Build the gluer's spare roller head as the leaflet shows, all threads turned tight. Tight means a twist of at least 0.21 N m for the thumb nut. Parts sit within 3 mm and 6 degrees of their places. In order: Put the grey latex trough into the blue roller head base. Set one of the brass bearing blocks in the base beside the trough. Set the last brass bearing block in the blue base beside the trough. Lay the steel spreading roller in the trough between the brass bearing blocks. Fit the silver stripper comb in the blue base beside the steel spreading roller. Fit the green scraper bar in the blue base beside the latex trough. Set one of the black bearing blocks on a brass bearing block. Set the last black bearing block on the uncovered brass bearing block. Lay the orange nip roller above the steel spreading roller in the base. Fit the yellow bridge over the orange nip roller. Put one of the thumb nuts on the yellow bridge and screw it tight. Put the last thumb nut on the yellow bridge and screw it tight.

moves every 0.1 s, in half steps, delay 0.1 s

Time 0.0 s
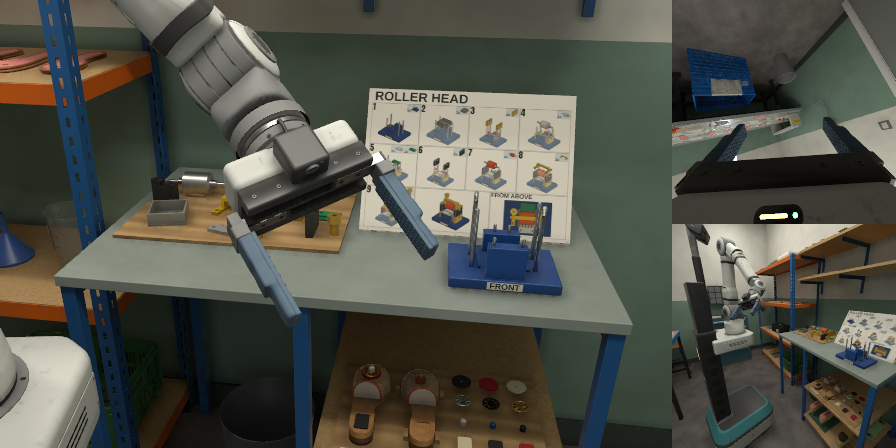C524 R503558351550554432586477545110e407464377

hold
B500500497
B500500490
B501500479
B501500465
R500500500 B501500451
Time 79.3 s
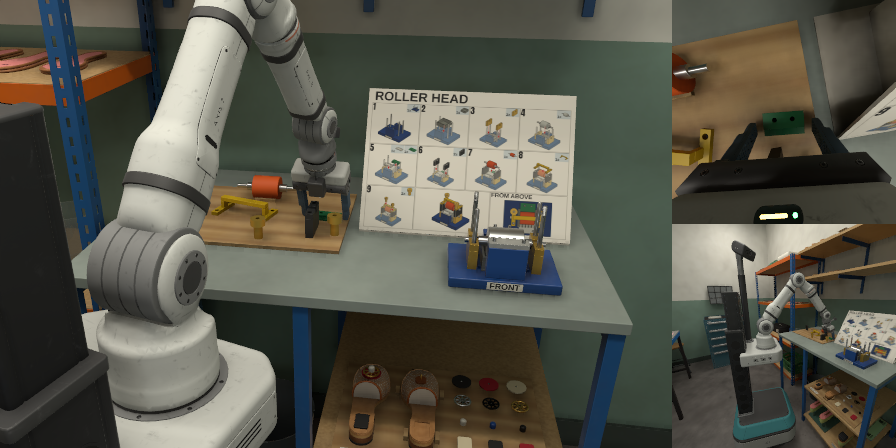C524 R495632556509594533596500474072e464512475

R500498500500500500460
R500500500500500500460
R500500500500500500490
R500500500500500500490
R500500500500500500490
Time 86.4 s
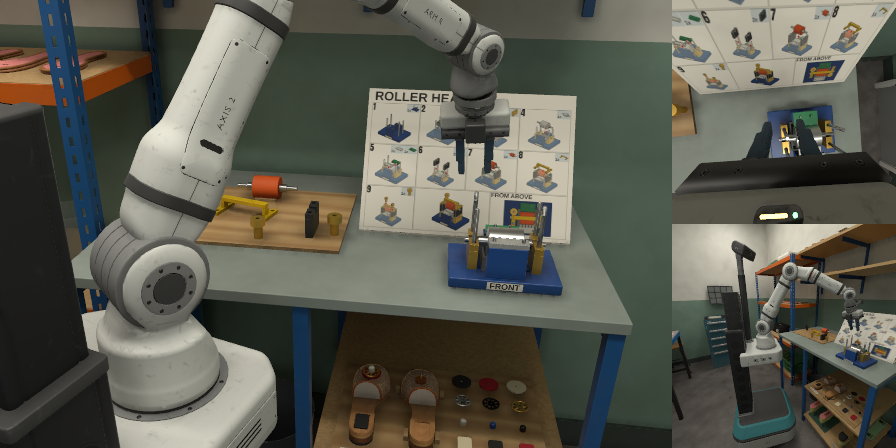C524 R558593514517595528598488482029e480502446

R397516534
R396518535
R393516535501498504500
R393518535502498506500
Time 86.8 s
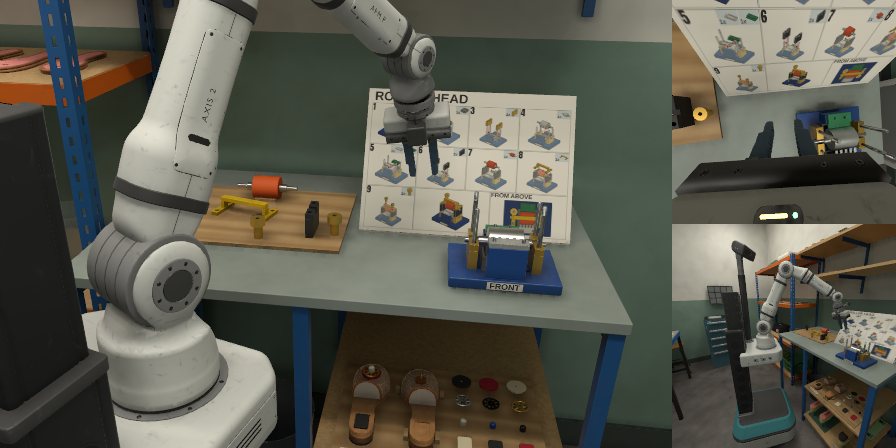C524 R534597523521594526597484482029e467497446

R394520536505498509500
R394524536505498509500
R394526536506498511500
R396528535506496511500
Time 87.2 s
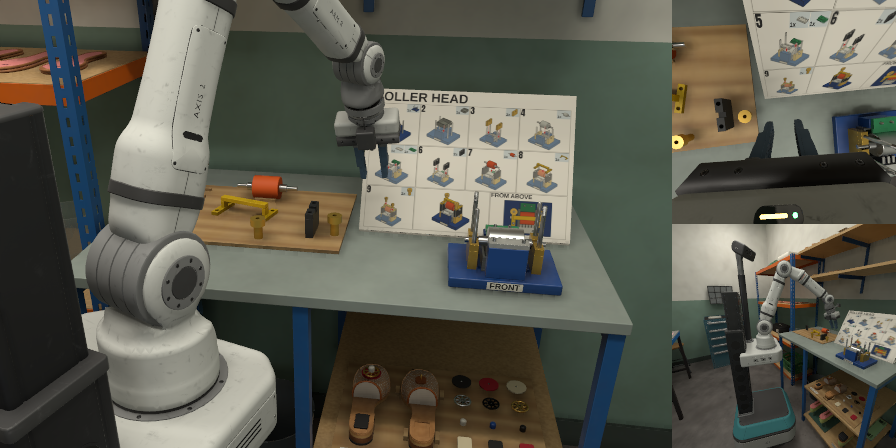C524 R512602531515595529598490483029e461496448

R397532534507496512500
R408536531506498511500
R428542525505498509500
R452544517
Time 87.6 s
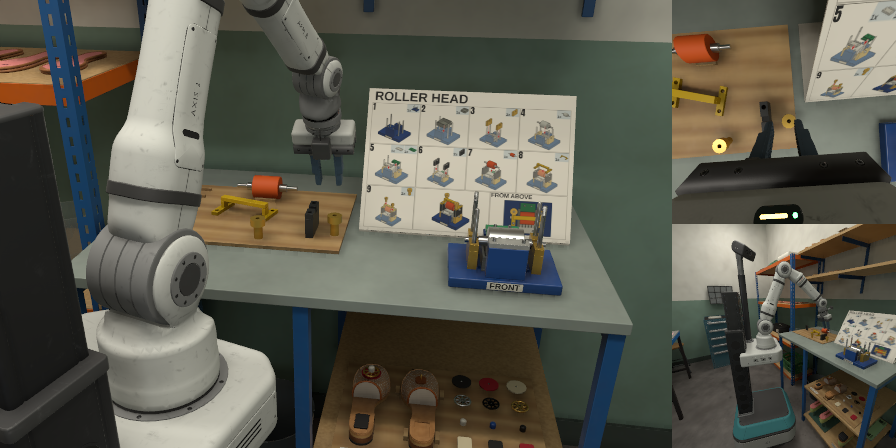C524 R494608537509594533599497484029e457497450

R478538507502500503500
R491524502501500502500
R500512500
hold
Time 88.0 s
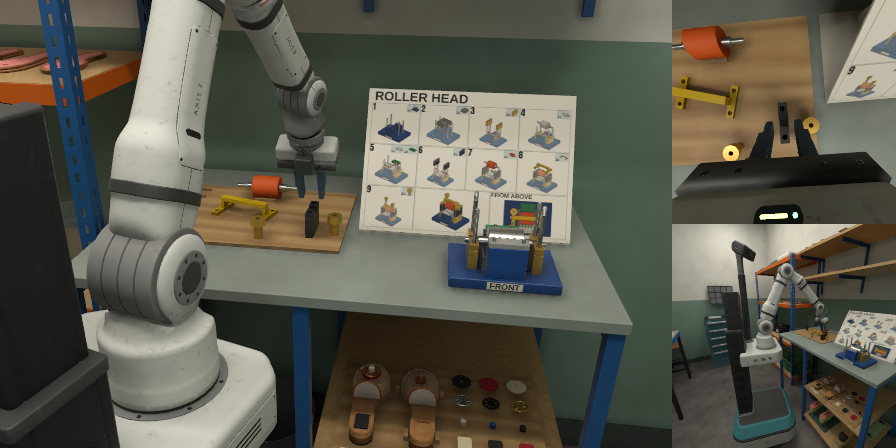C524 R488615539506594534599499484029e457499455

hold
hold
R498516501
R498534501
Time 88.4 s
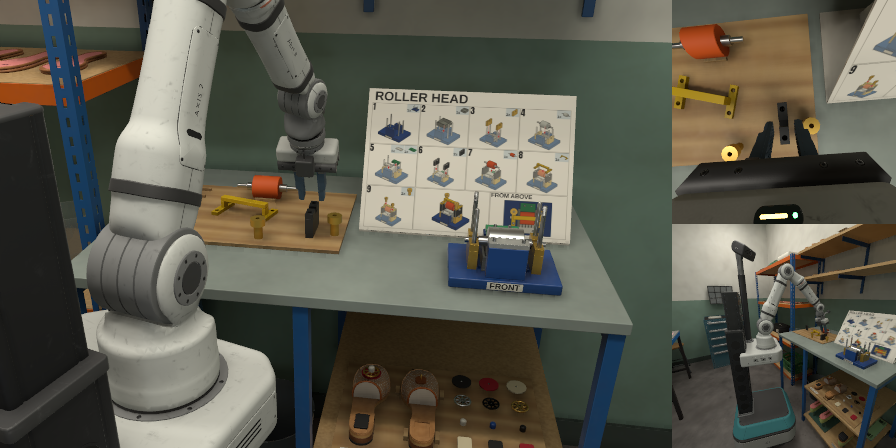C524 R488617540506594534599500484029e458499456

R498542501
R499538498
R499528498
R499522498
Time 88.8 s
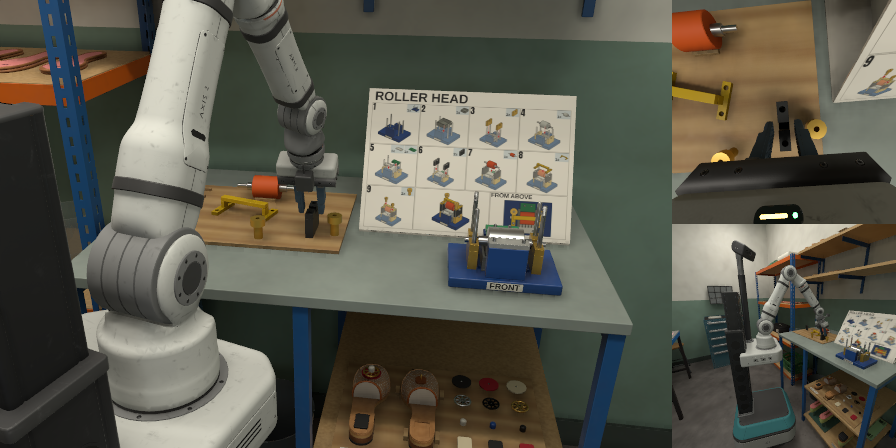C524 R487625540506594534599500485029e460502461

R500512500
hold
hold
R500498500501500502471
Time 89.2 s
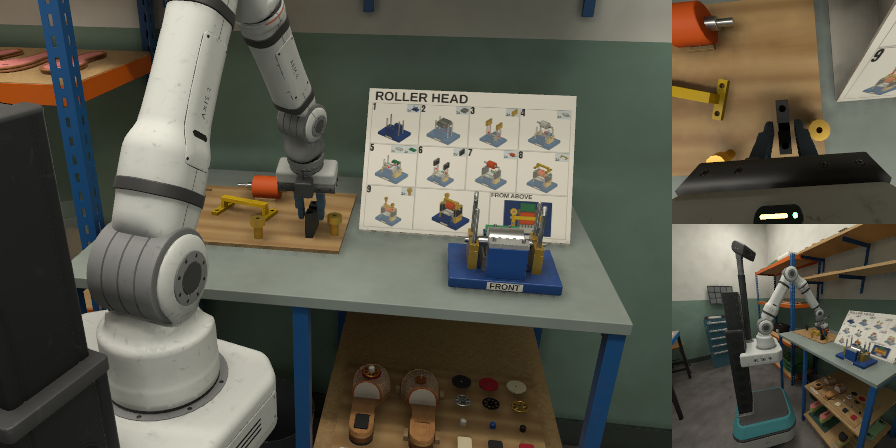C524 R487626540506594534599500485029e460502462

hold
R502500499500500500500
hold
R500500500
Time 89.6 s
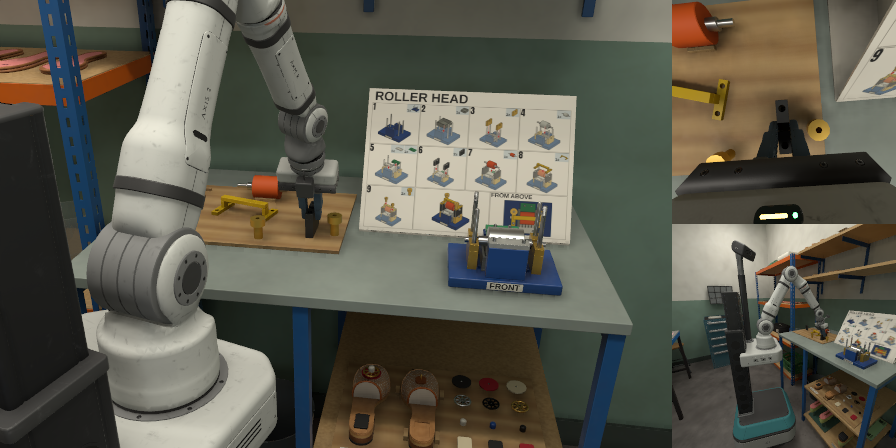C524 R488626540505594534599500485016e460502462

hold
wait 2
R500480500
R500456500
R502426499
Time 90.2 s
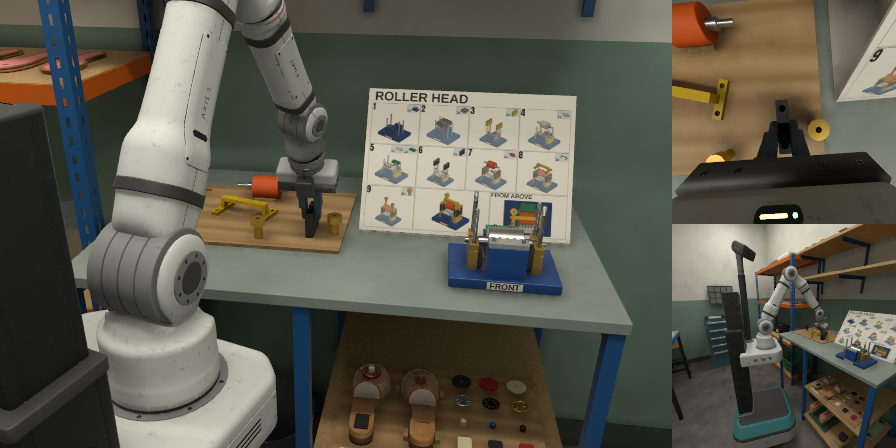C524 R488624540505594534599500485015e459501459

R508408497
R529404488498500497500
R556414477495502494500
R582434465494502489500
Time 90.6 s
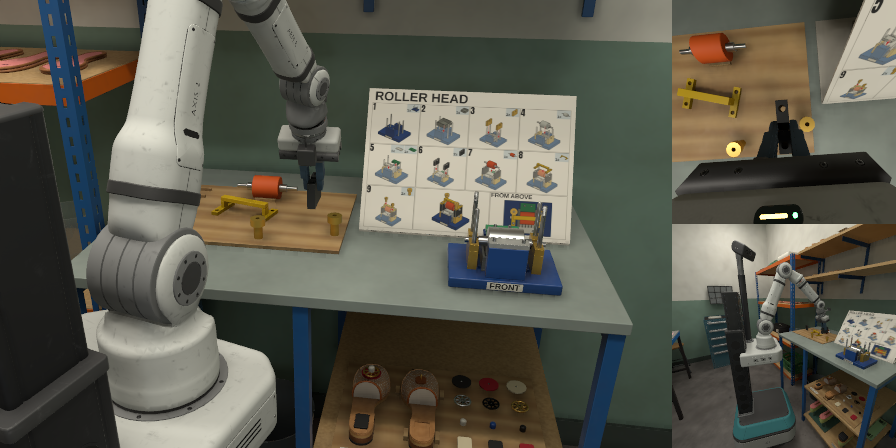C524 R490608539506594534599499485015e456497451

R595450460493502488500
R601460457493502488500
R603464456494502489500
R605466457494502489500
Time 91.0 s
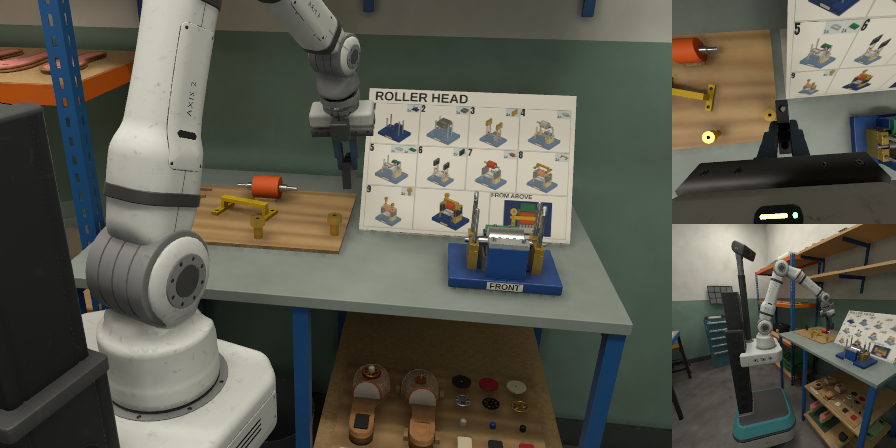C524 R508596530514595529598491483015e458495444

R605468457494502489500
R604472455495502491500
R604476455495502491500
R605476457497502492500
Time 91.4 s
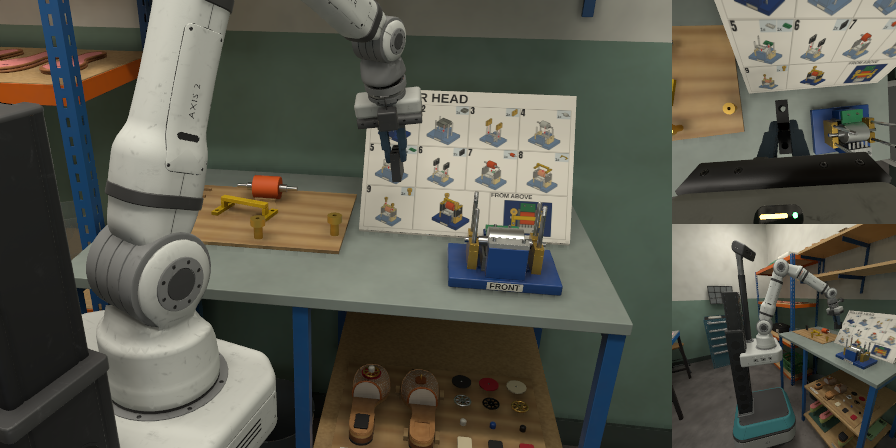C524 R530590521520595526597484483015e463495442

R605478457495502494500
R605482457498502497500
R604486455500500500500
R603490456505500506500
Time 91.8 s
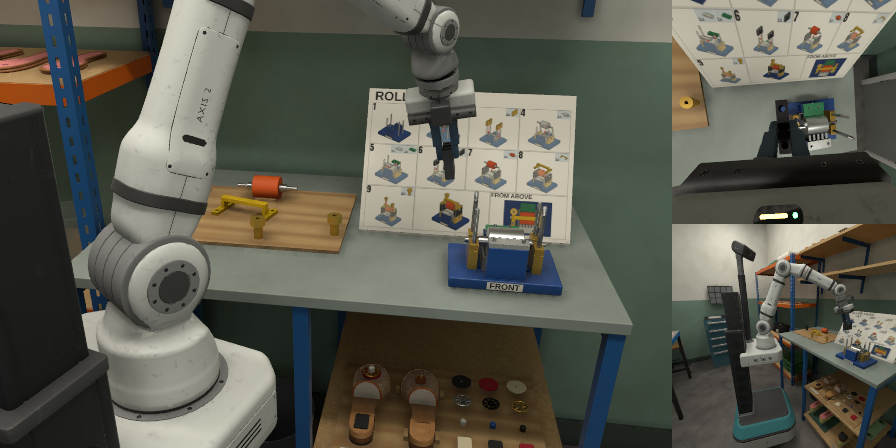C524 R554585510524594523596480482015e474498442

R603496456507498510500
R602502459509498515500
R598506460512496519500
R587510466511498517500
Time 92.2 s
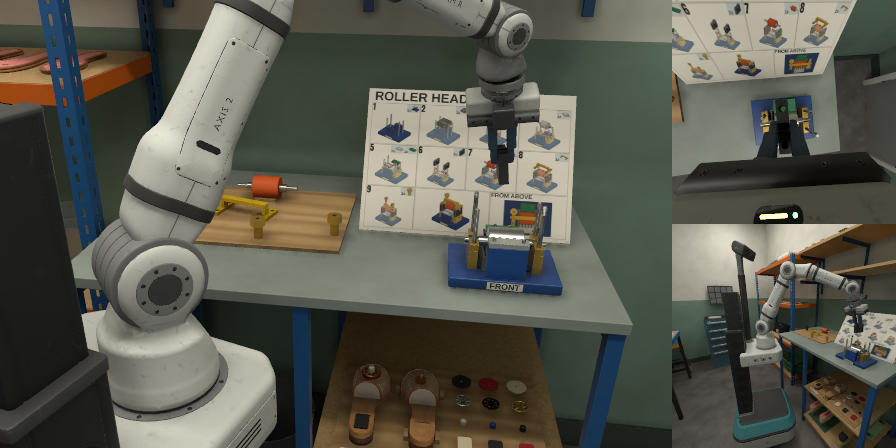C524 R575584501514595528598490483015e490505442

R569514472508498514500
R542520483506498508500
R520526493
R503518498
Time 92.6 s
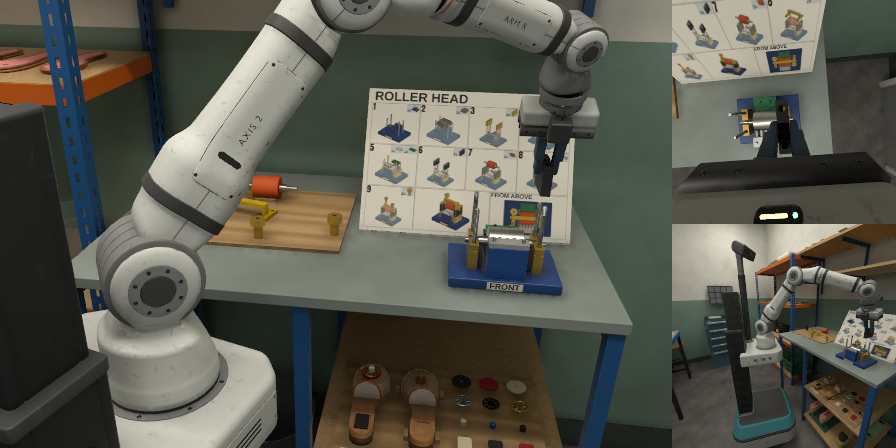C524 R587587496506594534599500484015e500512441

R498506501500500500500
hold
hold
R499506498
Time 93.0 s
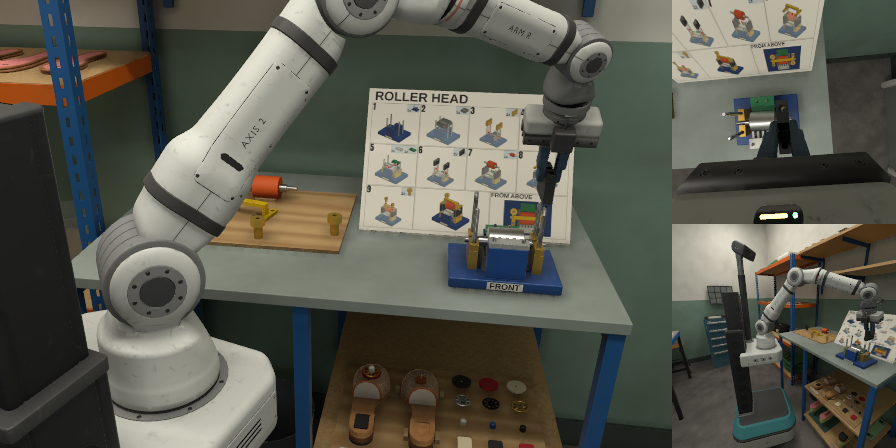C524 R587590496506594534599500484015e501512441

R499512498
R499514498
R500512500
hold
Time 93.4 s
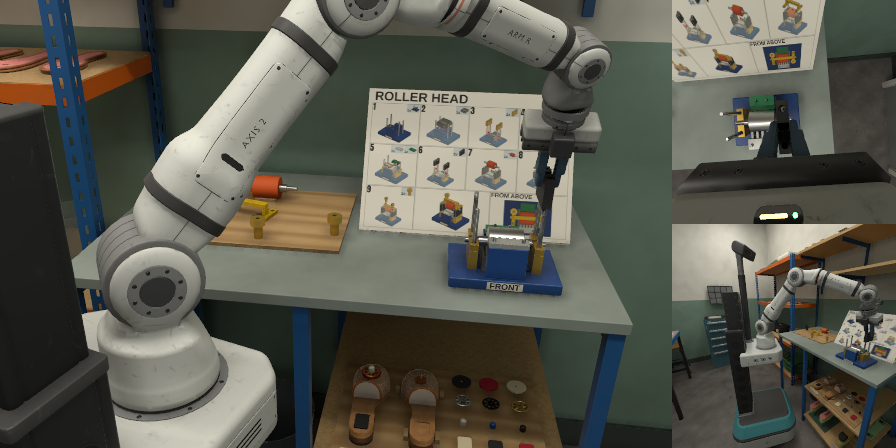C524 R587592496506594534599500484015e501513441

hold
hold
R498510501
R500522500
R500536500
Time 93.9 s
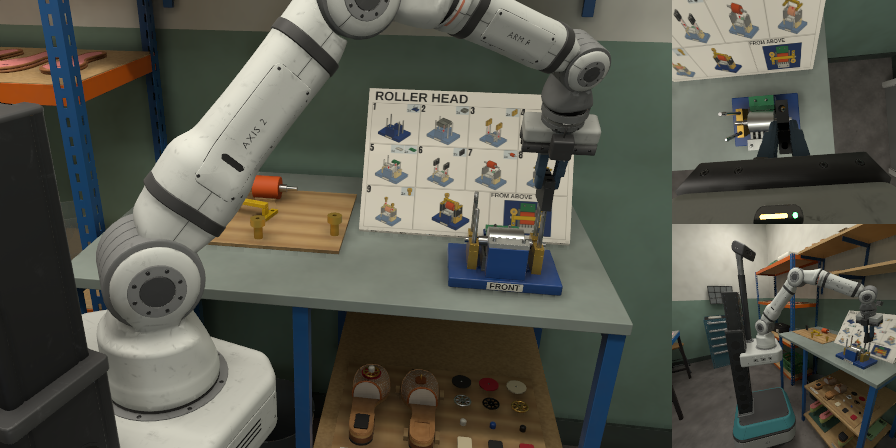C524 R587593496506594534599500484015e501513442

R499544498
R498552501
R500550500
R499542498
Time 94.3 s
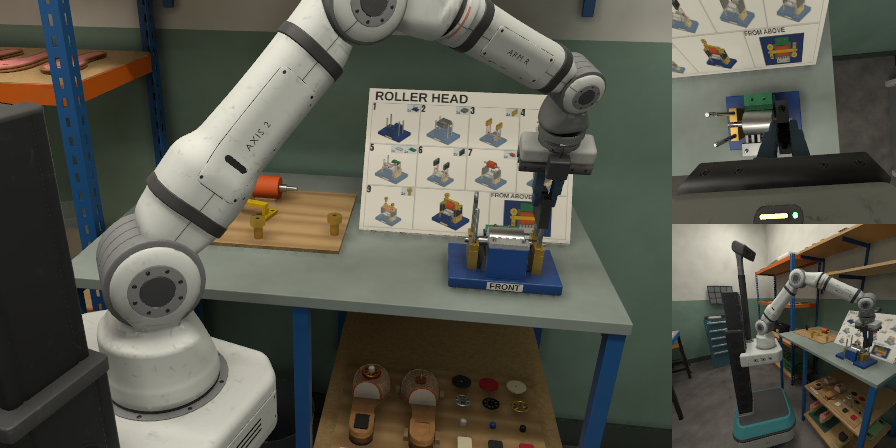C524 R587602496506594534599500484015e503515442

R499532498
R500522500
R500516500498500501500
R500508500
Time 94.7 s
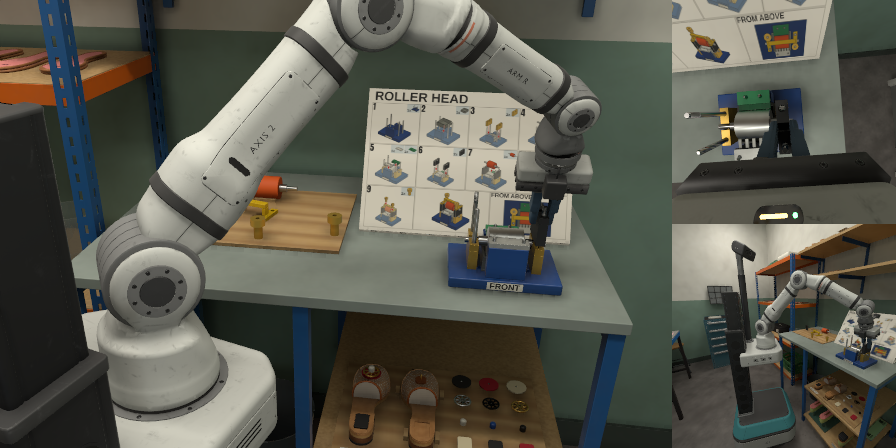C524 R587610496506594534599500484015e505517443

hold
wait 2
R500500500500500500510
R500500500500500500509
hold
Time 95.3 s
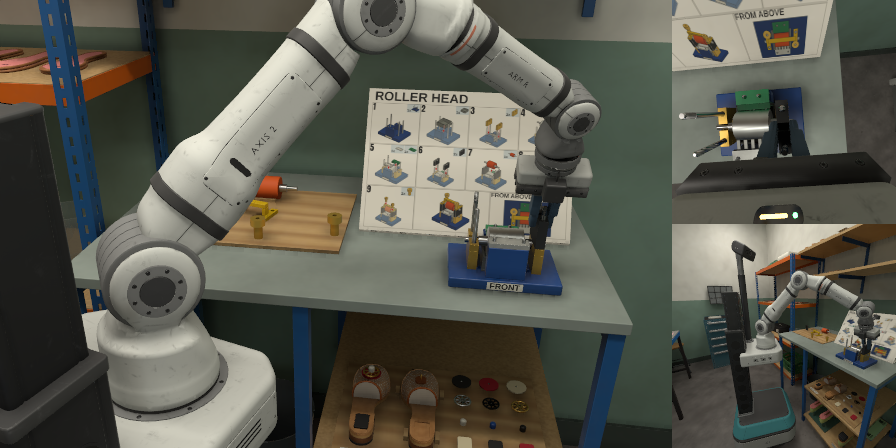C524 R587611496505594534599500484015e506517444

hold
R500496500
R500478500
R500456500
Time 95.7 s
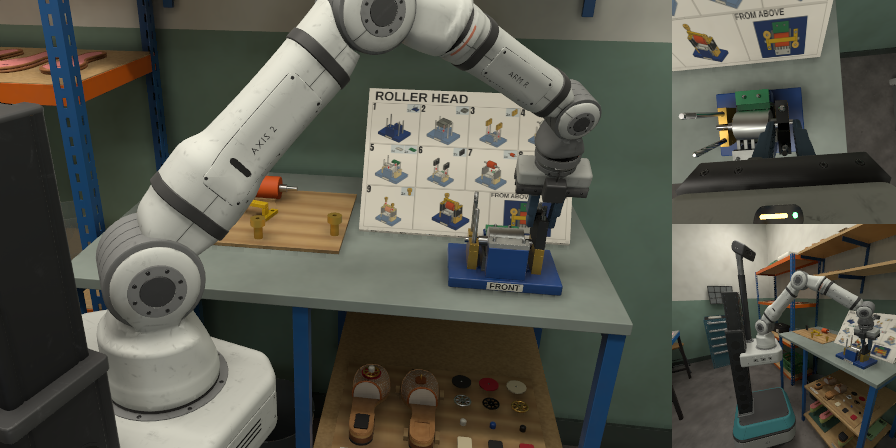C524 R587610496505594534599500484024e505517443

R499430498
R496416501499500498518
R476424511499498496500
R449444522497492492500
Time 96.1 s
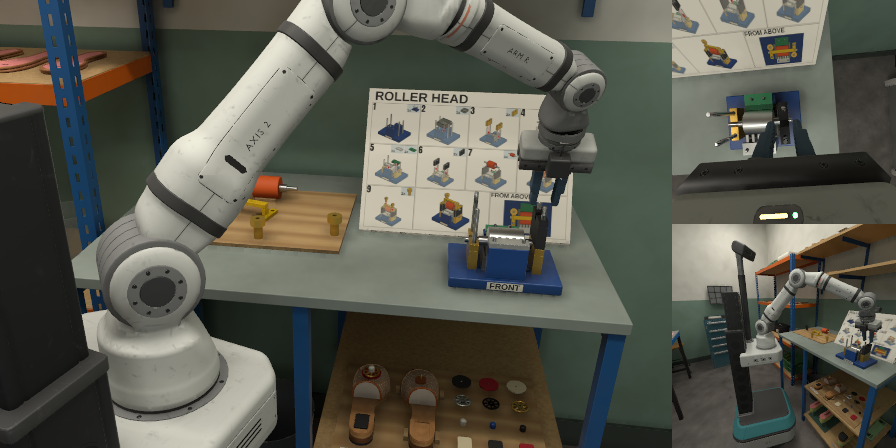C524 R587596496506594533599499484025e500512442

R423472534494488489500
R408494541495486486500
R400508544495484486500
R399510543492484486500
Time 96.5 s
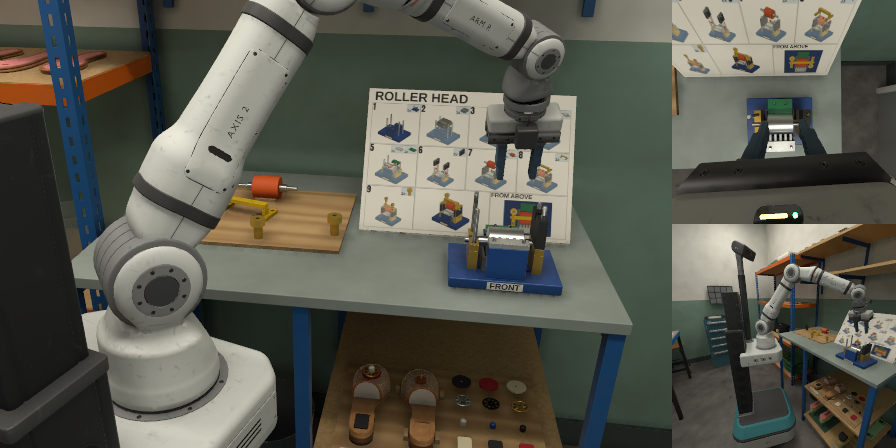C524 R573591502510594531599492491042e489505442

R399508543493484488500
R397508544493484488500
R399508543494484489500
R399508545494484492500
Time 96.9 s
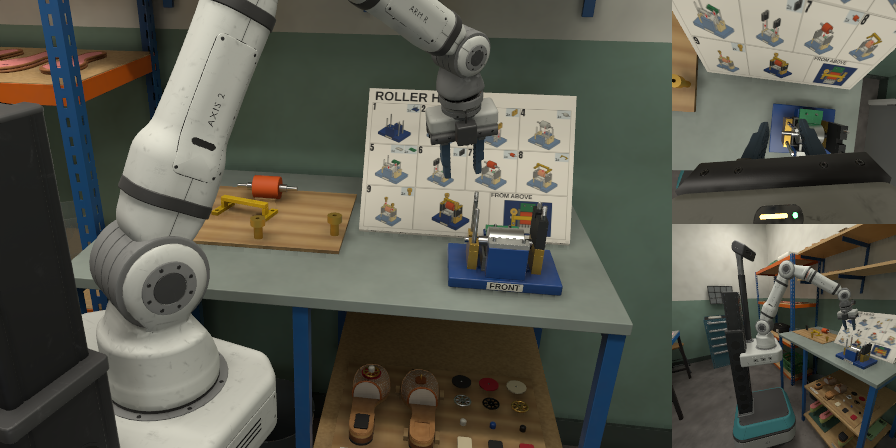C524 R550593513517595528598481505042e473498443

R399508545495482494500
R399506545496482495500
R397508544498482497500
R397506544498482497500
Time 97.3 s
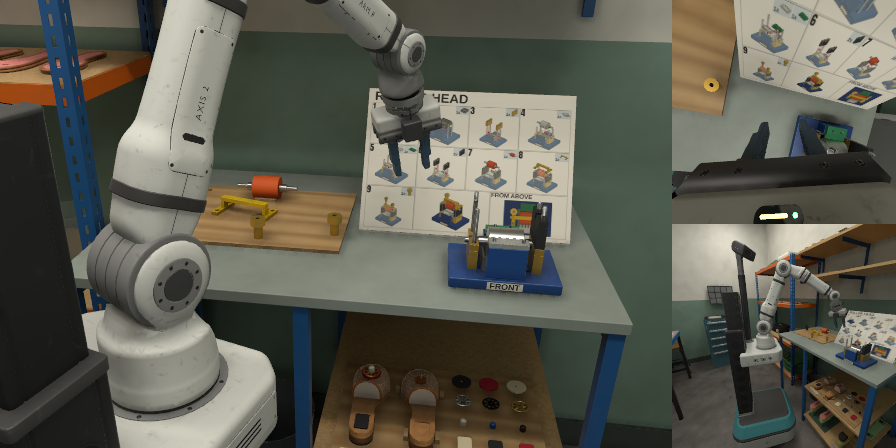C524 R531595521518595526596477516042e466496444

R397508544499482498500
R397506547500482500500
R397508547500482503500
R396508545500482503500
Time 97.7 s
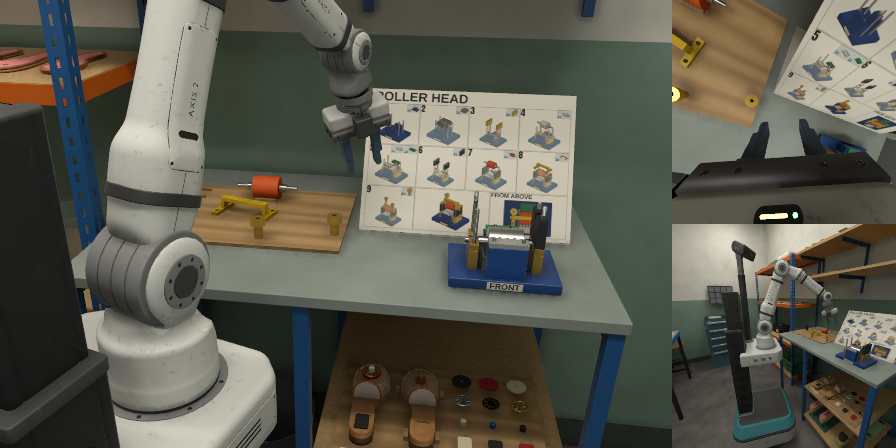C524 R510596531517595528593475528042e459495445

R396508545501482504500
R396506545502480503500
R396508545501480504500
R396510545501482504500
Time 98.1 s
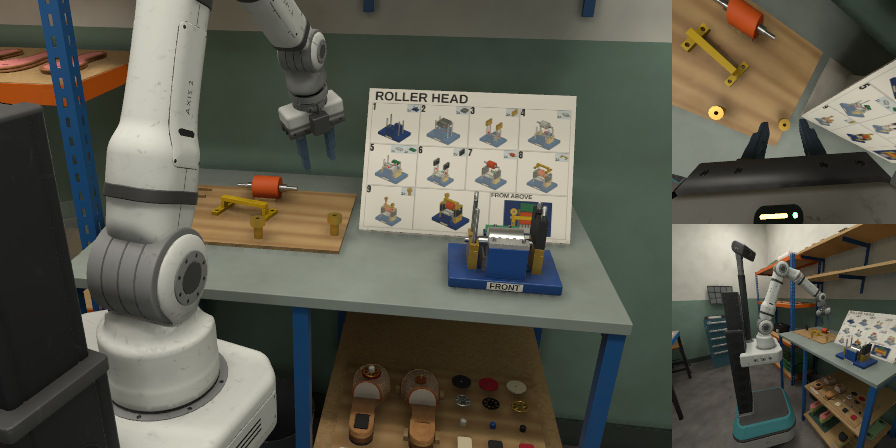C524 R486598542511595530588477542042e452496449

R396510545501482504500
R396510545499480506500
R396510545498480507500
R396512545498480507500
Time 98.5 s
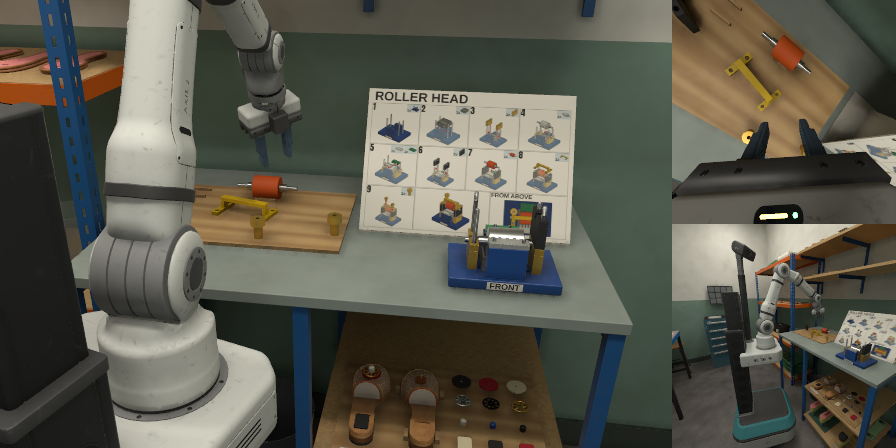C524 R464600552504595530582480554042e448498456

R395514543499480508500
R395514543497480510500
R395516543497480512500
R395516543495480514500
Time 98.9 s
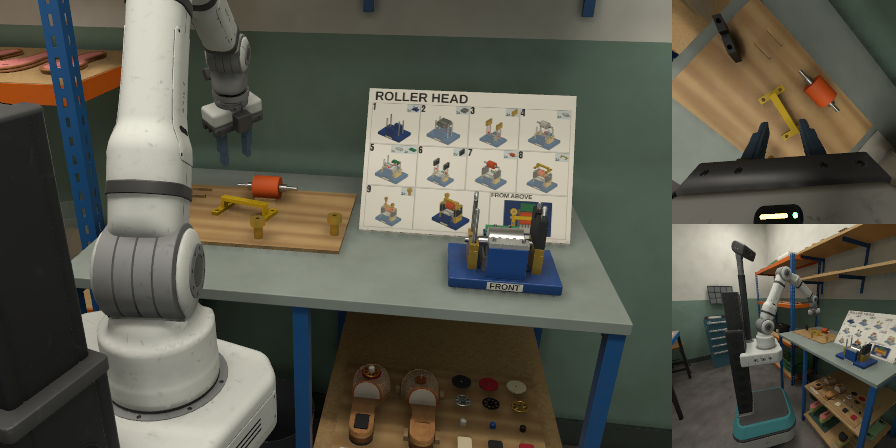C524 R443603561494596528575485565042e442502465

R395516543495480514500
R395516543497480512500
R396518542498480514500
R399520540498482514500
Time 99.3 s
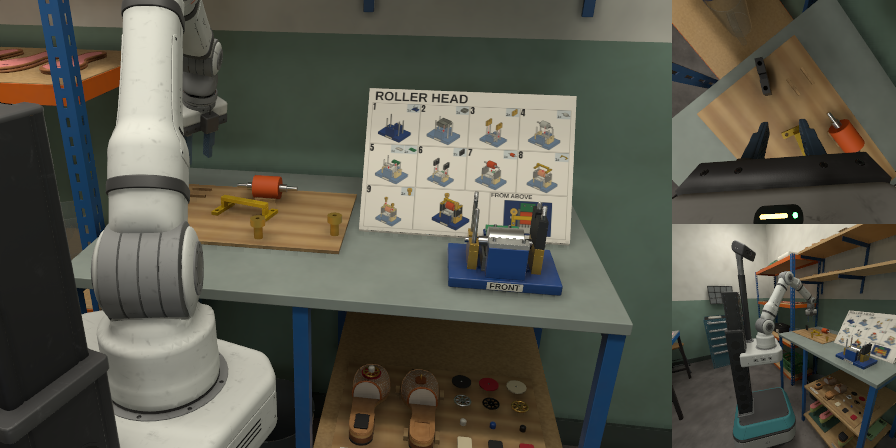C524 R421606570482595524565494575042e436509475

R417528534499484511500
R438534525499488508500
R467534513499494506500
R486528505
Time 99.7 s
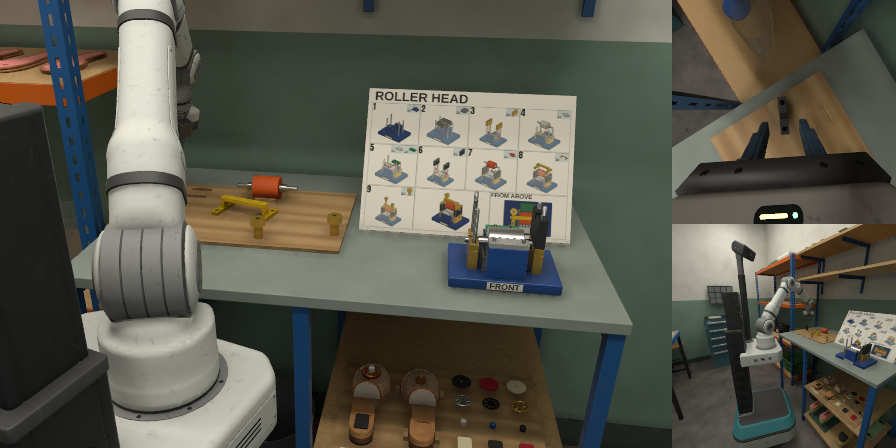C524 R406612576474594520558499581042e432515482

R498516501
hold
hold
hold
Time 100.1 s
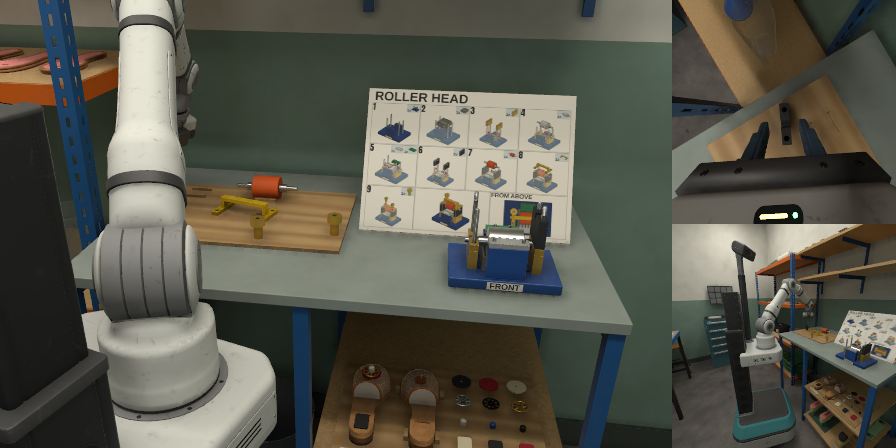C524 R405616577472594520557499582042e432517484

R501516502500498500500
R504534502
R503544500
R502538499
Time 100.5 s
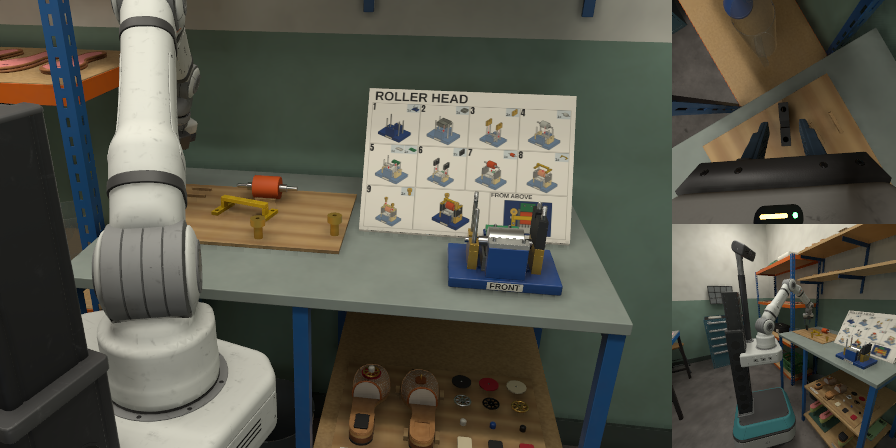C524 R405620578472594520557499582042e432519486

R500528500
R500522500
hold
R500504500
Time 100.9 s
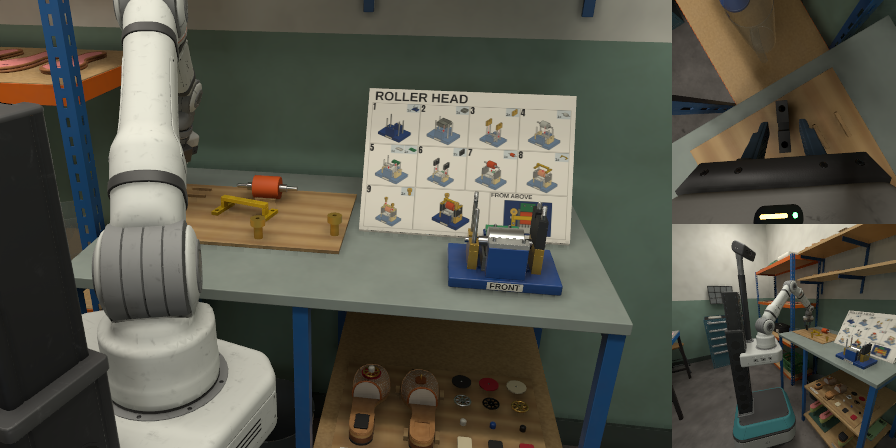C524 R405626578472594520557500582042e431521488

hold
R500500500501500502460
R500498500501500502460
R500498500500500500460
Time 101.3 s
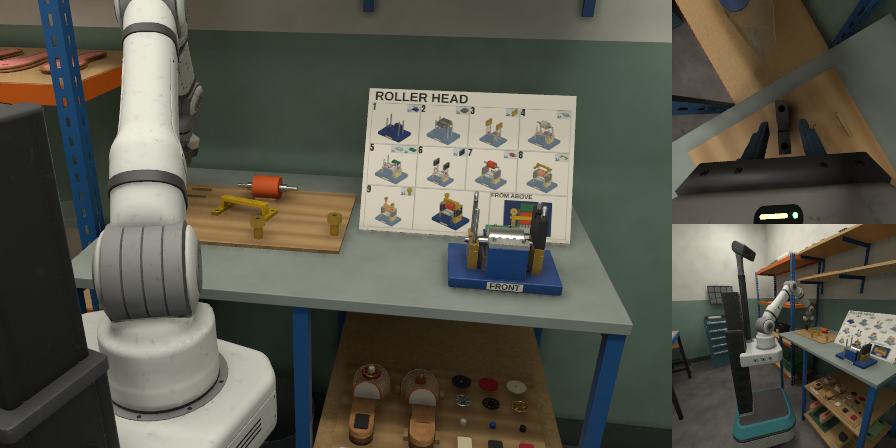C524 R405626578472594520557499582042e431521488

R500500500500500500460
hold
hold
hold
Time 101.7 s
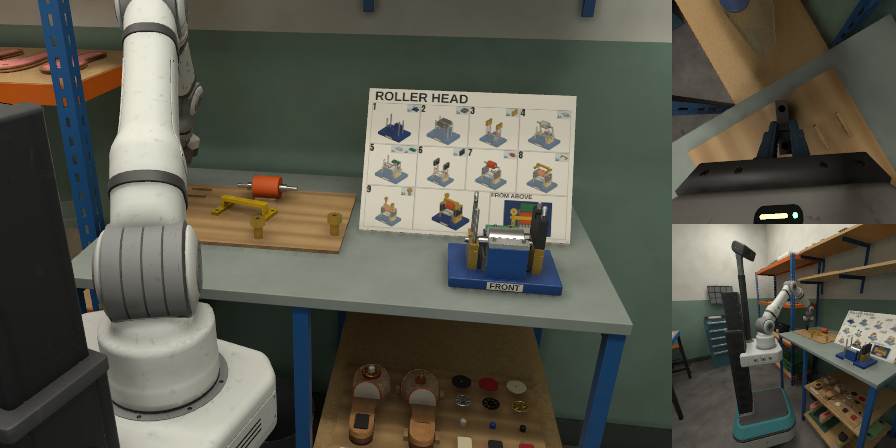C524 R405626578472594520557499582016e432521488

hold
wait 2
R500478500
R500454500
R502424499
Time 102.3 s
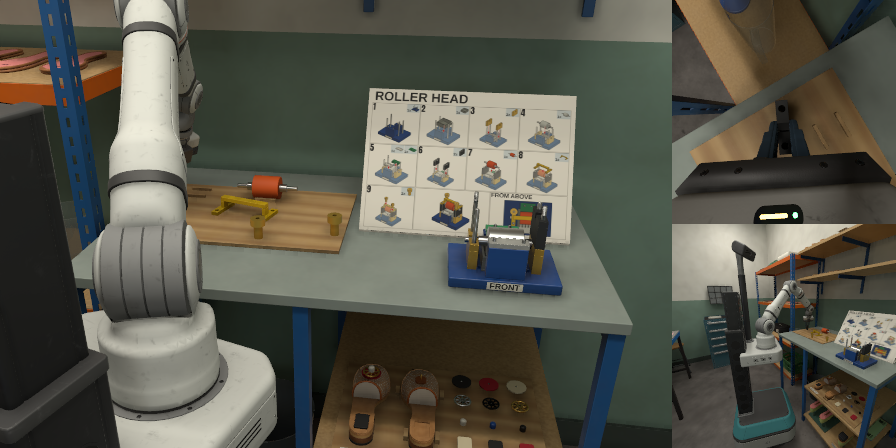C524 R405622578472594520557499582015e432519487

R508408494499502498500
R533408484499508496500
R562422472501514492500
R588446460503518488500
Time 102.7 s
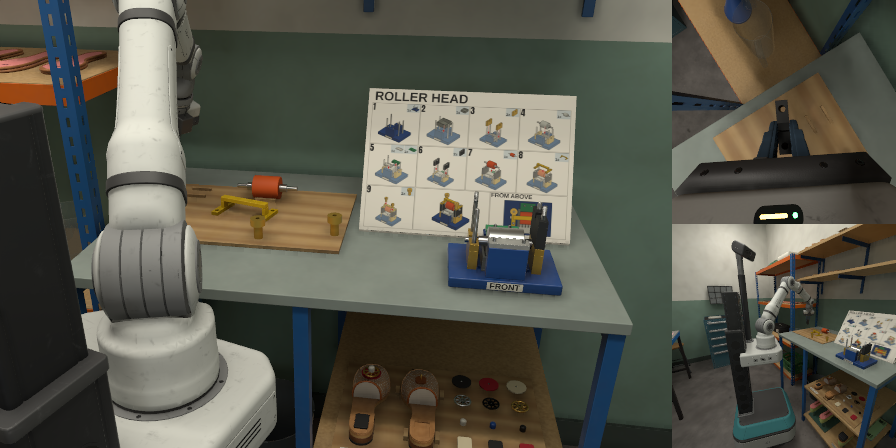C524 R412604575476594522561497579015e435511477

R599462454505520486500
R605472452505524486500
R606474451505524486500
R606474451505524486500
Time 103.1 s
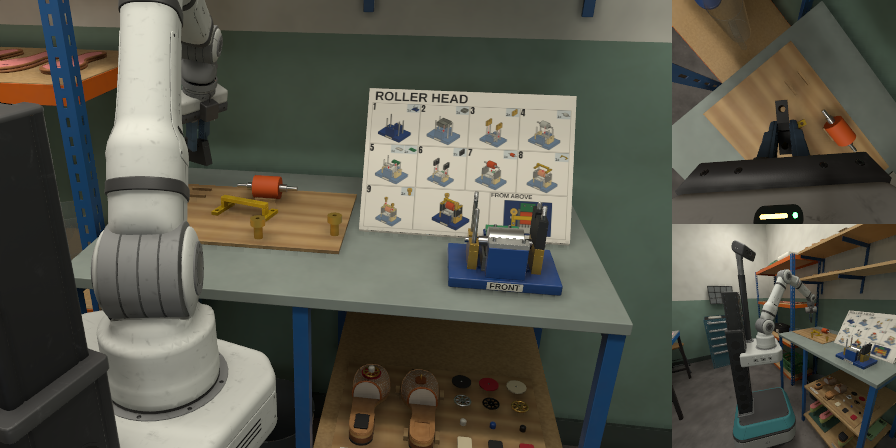C524 R432598565488595528572489568015e440502464

R606474451503522488500
R606476451503522490500
R606478451501524492500
R606480451502524493500
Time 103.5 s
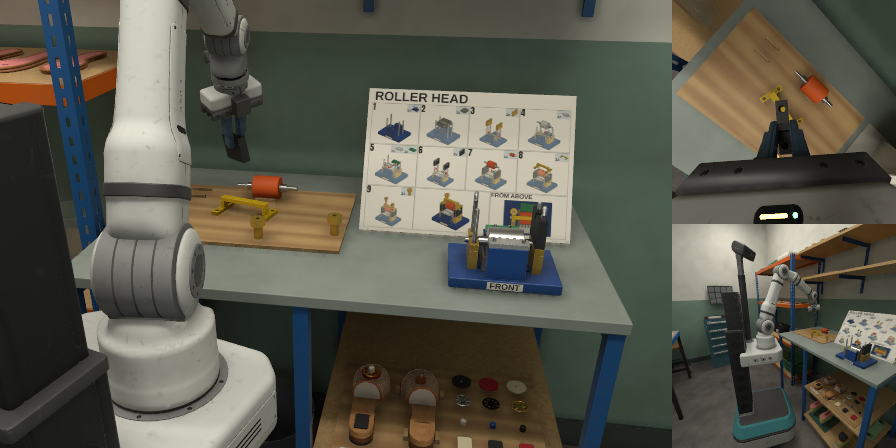C524 R454593554500595531581482555015e445496453

R606480451501522494500
R605482449499522496500
R605484449499522496500
R605486449500522497500
